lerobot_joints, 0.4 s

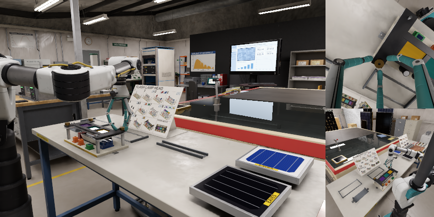R joints 80 42 -73 95 -98 100 113, 525 -144 99, 0 0 -100, -47 88 0, 42, tips 0 -27 200, 24 14 199, -23 14 199. Torso joints 379. Base. Camera 355 -1173 374, 34 92 -18, 94 -35 -2
{"j1.pos": 79.9, "j2.pos": 41.8, "j3.pos": -73.1, "j4.pos": 95.3, "j5.pos": -98.1, "j6.pos": 100.0, "j7.pos": 113.4, "grip.pos": 24, "thumb_x.pos": 0.0, "thumb_y.pos": -27.4, "thumb_z.pos": 199.6, "index_x.pos": 23.9, "index_y.pos": 13.7, "index_z.pos": 199.4, "middle_x.pos": -23.1, "middle_y.pos": 14.1, "middle_z.pos": 199.3, "t1.pos": 379.4, "forward.pos": 0.0, "left.pos": 0.0, "turn_left.pos": 0.0}

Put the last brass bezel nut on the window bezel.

{"j1.pos": 80.7, "j2.pos": 41.8, "j3.pos": -73.0, "j4.pos": 95.2, "j5.pos": -98.0, "j6.pos": 100.8, "j7.pos": 112.3, "grip.pos": 24, "thumb_x.pos": 0.0, "thumb_y.pos": -27.3, "thumb_z.pos": 199.7, "index_x.pos": 24.4, "index_y.pos": 13.9, "index_z.pos": 199.7, "middle_x.pos": -23.9, "middle_y.pos": 14.1, "middle_z.pos": 199.2, "t1.pos": 379.4, "forward.pos": 0.0, "left.pos": 0.2, "turn_left.pos": 0.0}
